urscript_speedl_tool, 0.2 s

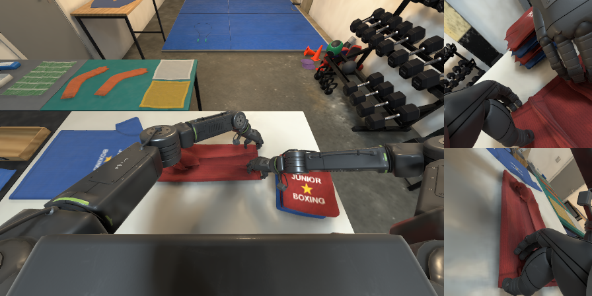R 146 598 254, 0 100 0, -87 0 50, 41, tips 12 12 104, 18 66 105, 3 66 105, -11 67 102, -23 68 92. L 144 597 394, 0 100 0, -100 0 0, 41, tips 13 -12 105, 18 -66 105, 3 -67 105, -11 -66 102, -23 -68 92. Base. Head 0 57. Camera 623, 0 84 55, 100 0 0

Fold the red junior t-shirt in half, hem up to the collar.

speedl(in_tool([-0.001, 0.001, 0.028, 0.00, 0.00, 0.00]), a=5) # right
rq_move(126) # right
set_thumb([0.000, 0.000, 0.000]) # right
set_index([0.000, 0.000, 0.000]) # right
set_middle([0.000, 0.000, 0.000]) # right
set_ring([0.000, 0.000, 0.000]) # right
set_little([0.000, 0.000, 0.000]) # right
speedl(in_tool([0.000, -0.001, 0.031, 0.00, 0.00, 0.00]), a=5) # left
rq_move(126) # left
set_thumb([0.000, 0.000, 0.000]) # left
set_index([0.000, 0.000, 0.000]) # left
set_middle([0.000, 0.000, 0.000]) # left
set_ring([0.000, 0.000, 0.000]) # left
set_little([0.000, 0.000, 0.000]) # left
set_base([0.000, 0.000, 0.00])
set_head([0.00, 0.00])
